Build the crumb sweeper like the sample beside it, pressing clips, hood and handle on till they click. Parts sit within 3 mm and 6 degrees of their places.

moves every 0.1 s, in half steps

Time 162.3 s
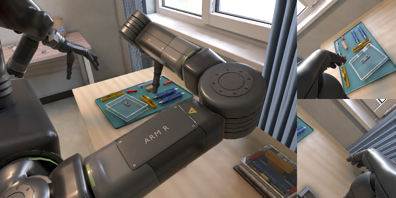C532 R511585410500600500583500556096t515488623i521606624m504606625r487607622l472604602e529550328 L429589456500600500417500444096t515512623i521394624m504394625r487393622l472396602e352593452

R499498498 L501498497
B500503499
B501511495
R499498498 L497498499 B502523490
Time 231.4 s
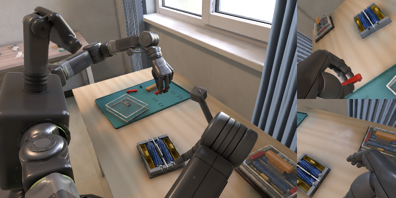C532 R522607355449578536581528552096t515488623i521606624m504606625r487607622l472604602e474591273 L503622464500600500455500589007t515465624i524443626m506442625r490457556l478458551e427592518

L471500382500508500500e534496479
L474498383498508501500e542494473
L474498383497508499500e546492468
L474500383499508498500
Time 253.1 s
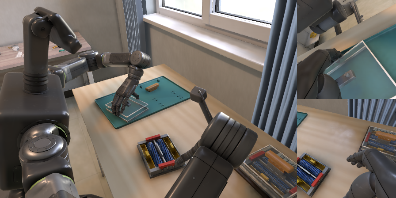C532 R522608355449578536581528552096t515488623i521606624m504606625r487607622l472604602e474592274 L463641470500600500572500569096t517524616i521383617m504385621r488384616l472393601e418603522

L500464500500496500500t498496502m500510503
L499458498500492500500i500508504r500503501
L500454496500484500500e498476504
L501450490500474500500t496497500m501511502e493474504
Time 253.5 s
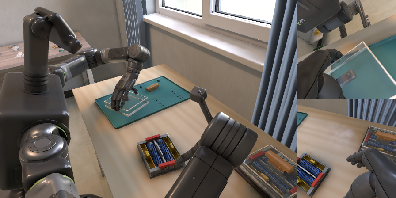C532 R522608355449578536581528552096t515488623i521606624m504606625r487607622l472604602e474592274 L463633469500600500566500575096t517523617i521383618m504385622r488385616l472393601e418600522

L507448480500466500500e495476503
L512452469497464499500t495498500e501480502
L516462465497462499500
L519472461500460500500i500509503r501504502
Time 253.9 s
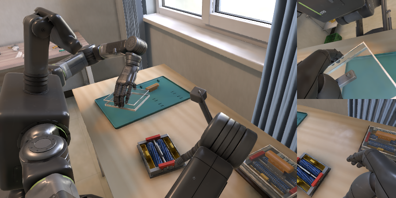C532 R522608355449578536581528552096t515488623i521606624m504606625r487607622l472604602e474592274 L466625463500600499545501589096t516524616i521383618m504385622r488384616l472393601e418596523

L517478459500460500500
L516484457500460500500
L516488457499460498500m501511502r500505502
L517492459499460498500
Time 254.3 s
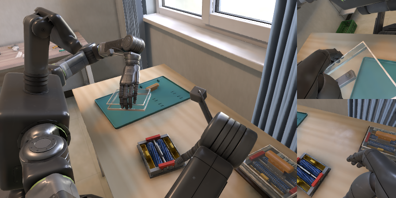C532 R522607355449578536581528552096t515488623i521606624m504606625r487607622l472604602e474592274 L470623456500600500523500597096t516524616i521384618m504385622r488385617l472393601e419594522

L517494459499460498500e503488498
L517496462500462500500e503486498
L517496462500462500500
L515498463499460498500
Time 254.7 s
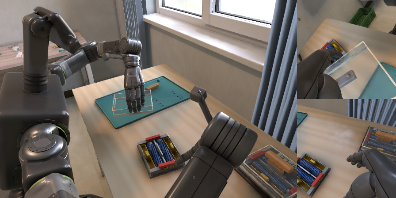C532 R522608355449578536581528552096t515488623i521606624m504606625r487607622l472604602e474591273 L474622447500600500492500600096t516524616i521384618m504385622r488385617l472393601e420592522

L515498463499460498500t498498501r500506502
L515496463499460498500
L515496463499462498500
L513496464500460500500
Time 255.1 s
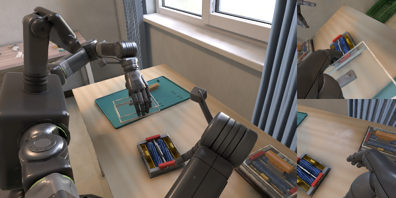C532 R522608355449578536581528552096t515488623i521606624m504606625r487607622l472604602e474591274 L478622439501600500465500594096t517525617i521384618m504386622r488386617l472393601e422590521

L513496464500460500500e517474490
L515498463500460500500e521472488
L515498463499460498500e524474486
L513498464499460498500e526476485
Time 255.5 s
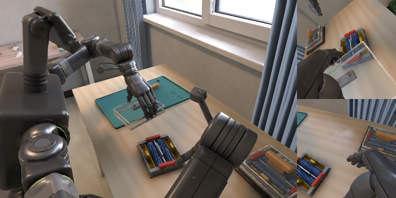C532 R522608355449578536581528552096t515488623i521606624m504606625r487607622l472604602e474591273 L481622433500600501444500583096t517525617i521384618m504386622r488386617l472393601e426584518

L513496464499460498500e532474479
L515494463500460500500e537472473
L515498463498460501500t496497501m501511503r500504502e540474469
L515498463500460500500
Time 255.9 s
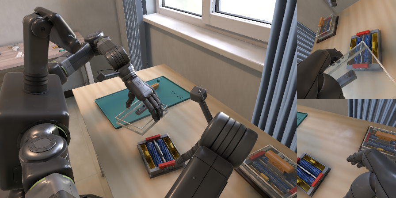C532 R522607355449578536581528552096t515488623i521606624m504606625r487607622l472604602e474592274 L485622425500600500421500561096t517525617i521384618m505386622r488386617l472393601e433579513

L515498463500460500500
L517496462499460498500r500506502
L517496462499460498500
L516496460500460500500
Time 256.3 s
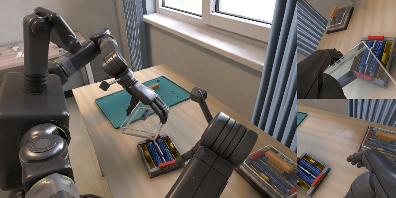C532 R522608355449578536581528552096t515488623i521606624m504606625r487607622l472604602e474592274 L489622417501600501407500537096t517525617i521384618m505386622r488386617l472393601e442574504

L516498460500460500500
L516498457500460500500
L516500457500462500500e544476429
L518502456500462500500
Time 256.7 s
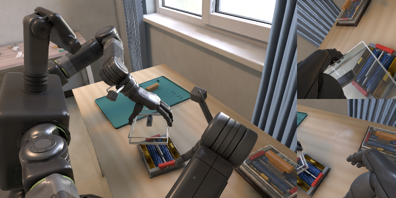C532 R522608355449578536581528552096t515488623i521606624m504606625r487607622l472604602e474592274 L492623408500600501401500511096t517525617i521384618m505386622r488386617l472393601e452570491

L520506455499460498500
L521510453499460498500
L519518454500462500500i500509504m500511502r501505502
L516526457500464500500
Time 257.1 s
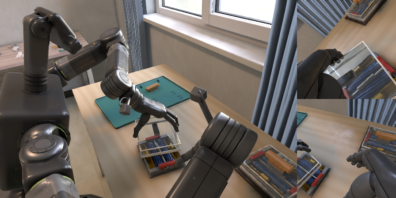C532 R522608355449578536581528552096t515488623i521606624m504606625r487607622l472604602e474592274 L497626399500600501401500484096t517525617i521384618m504386622r488386617l472393601e460568475

L511534468500468500500
L508538481499476498500
L503530493499486498500
L499514498e507518489
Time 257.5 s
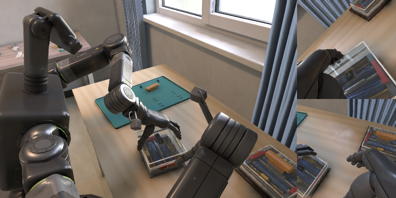C532 R522608355449578536581528552096t515488623i521606624m504606625r487607622l472604602e474592274 L499633395500600500405500470096t517525617i521384618m504386622r488386617l472393601e464572466

Le504512495
hold
hold
L496498505497502499500
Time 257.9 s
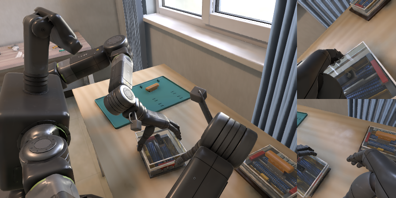C532 R522608355449578536581528552096t515488623i521606624m504606625r487607622l472604602e474592274 L499633395500600500405500470096t517525617i521384618m504386622r488386617l472393601e465573466

L495498508496502500500
L495498508496502500500
L497500502
L498506501
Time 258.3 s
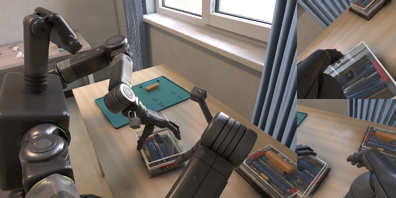C532 R522608355449578536581528552096t515488623i521606624m504606625r487607622l472604602e474592274 L498633396500600498404499471096t517525617i521384618m504386622r488386617l472393601e464574468

L498512501e505526501
L498514501e507534500
L497516502e505534501
L498516501
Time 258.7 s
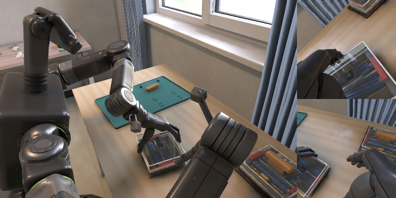C532 R522608355449578536581528552096t515488623i521606624m504606625r487607622l472604602e474592274 L498637396500600498404499471096t517525617i521384618m504386622r488386617l472393601e465579468

L497516502
L497516499e503520498
L498514501e504526500
L498508501
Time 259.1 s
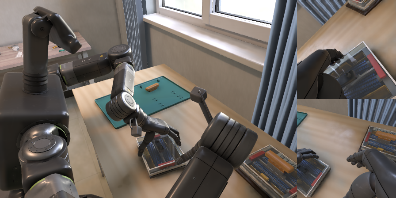C532 R522608355449578536581528552096t515488623i521606624m504606625r487607622l472604602e474591274 L498641396500600498404499471096t517525617i521384618m504386622r488386618l472393601e466583468

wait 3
L498500501t500497501i500507503m501508502r500504502
Lt498499501i500502501m500503501r500501501
L498500501t500501500i500499500m500499500r500500499
L498498501t499501499i500499499m500499499r500499499l500498499
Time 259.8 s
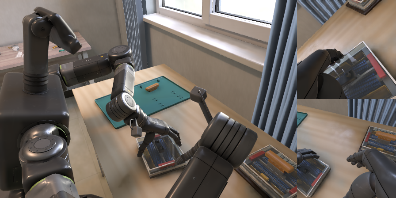C532 R522608355449578536581528552096t515488623i521606624m504606625r487607622l472604602e474592274 L498641396500600498404499471096t518527616i522383618m504385622r488385617l472393601e466584469

L498490501t500501499i500499498m500498498r500498498l500498498
L498478501t501502498i500498498m500498498r500497498l500497498
L498464501t500504496i500494496m500494495r500493495l500493494
L497460502t497503496m500492493r500493495l499488490
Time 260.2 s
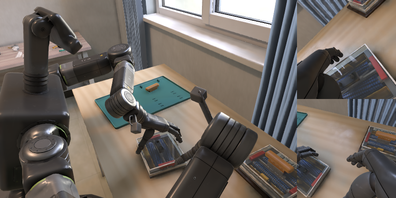C532 R522608355449578536581528552096t515488623i521606624m504606625r487607622l472604602e474592274 L498636396500600498404499471096t518530613i522378614m504380618r488379613l473389598e466583469

L498470501t497501499i500497498m500494495
Lm500498498r499498498
Lt499499501l499497497
hold
Li499500500
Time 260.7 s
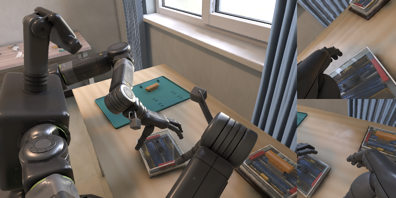C532 R522608355449578536581528552096t515488623i521606624m504606625r487607622l472604602e474592274 L499634396500600498404499471096t515530613i522377613m504376614r487376610l471380589e465581469

L496498500t500494503i499507505m500506505r500505504l501506506
Lt500489506i500512508m500512508r500510508l501511510
L496500500t500489506i500513508m500513508r500511508l501511509
Lt500493504i500513507m500514506r500512507l500511508
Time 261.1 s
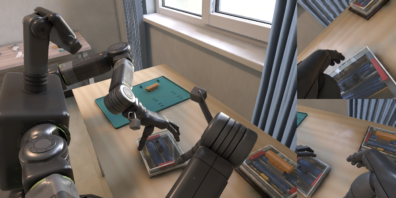C532 R522608355449578536581528552096t515488623i521606624m504606625r487607622l472604602e474592274 L498634396500600498404499471096t515519619i521389621m504389623r487387618l472391599e465581469

L496500500503498501500t500496503i500505503m500506503r500506503
Lt500496502i500505502m500504501r500505502
L497498499t500494503m499502501r500504501
L497498499i500502501
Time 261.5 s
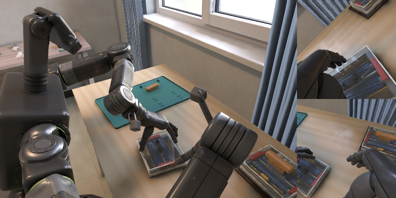C532 R522608355449578536581528552096t515488623i521606624m504606625r487607622l472604602e474592274 L498634396500600499405499470096t515514622i521396624m504395625r487394621l472397603e466581468

L495498499502500499500
L495500499i500502501m500501500
L496504500t500495501i500505501m500502500
L498512501t500501500i500501500m500499500
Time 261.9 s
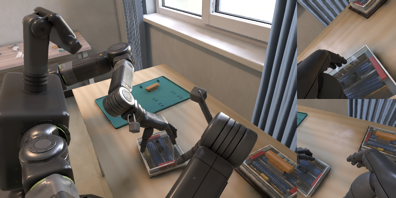C532 R522608355449578536581528552096t515488623i521606624m504606625r487607622l472604602e474592274 L497635396500600500405500470096t515509624i521399626m504397625r487395621l472397603e466581467

L498518501t501500500i500498499m500499500
L497522499t500501500
L497526502i500499500
L498530501500500504500m501498501
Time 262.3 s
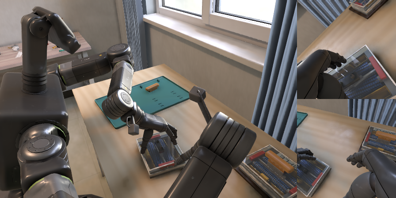C532 R522607355449578536581528552096t515488623i521606624m504606625r487607622l472604602e474591274 L498636395503600500405503470096t514511623i521396625m503397624r487395621l472397603e466582467

L497534502
L497538502
L497540502t502498501
Lm502497502
L495540503t503497501i500499500
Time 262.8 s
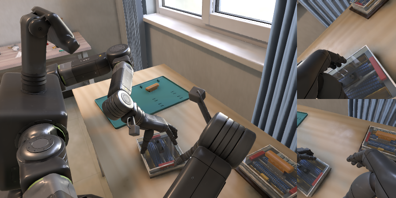C532 R522608355449578536581528552096t515488623i521606624m504606625r487607622l472604602e475592274 L498636395503600501405503469096t513512623i521396625m503397624r487395621l472397603e466582466

Lm502497503
Lt504497501
L495534503t504496501m502497503
L495508503e499498503
